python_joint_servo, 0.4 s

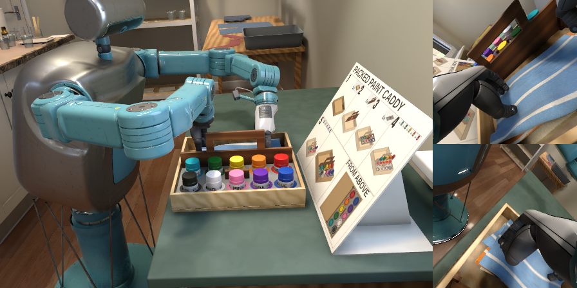R joints 113 33 -94 121 100 -60 -11, 402 -38 29, 0 -18 -98, -14 97 -18, 0, tips 21 44 81, 17 48 124, 6 43 75. L joints 104 18 -86 79 101 -57 -25, 582 -31 30, 0 -1 -100, -14 99 -1, 40, tips 15 -19 124, 21 -74 126, 4 -74 126. Torso joints 136. Base. Camera 654 -983 518, -19 89 -42, 98 18 -7
right.servo_j([1.972, 0.569, -1.647, 2.113, 1.746, -1.055, -0.200])
right.gripper.move(0.000)
right.move_thumb(0.021, 0.044, 0.081)
right.move_index(0.017, 0.048, 0.124)
right.move_middle(0.006, 0.043, 0.075)
left.servo_j([1.815, 0.313, -1.501, 1.381, 1.768, -1.001, -0.442])
left.gripper.move(0.040)
left.move_thumb(0.015, -0.019, 0.124)
left.move_index(0.021, -0.074, 0.126)
left.move_middle(0.004, -0.074, 0.126)
torso.move(0.136)
base.move(0.000, 0.000, 0.000)

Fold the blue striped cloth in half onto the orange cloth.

right.servo_j([1.971, 0.544, -1.646, 2.108, 1.737, -1.051, -0.179])
right.move_thumb(0.021, 0.044, 0.080)
right.move_index(0.016, 0.050, 0.125)
left.servo_j([1.814, 0.310, -1.504, 1.378, 1.766, -1.002, -0.442])
left.move_thumb(0.016, -0.020, 0.124)
left.move_index(0.021, -0.075, 0.125)
left.move_middle(0.004, -0.075, 0.126)
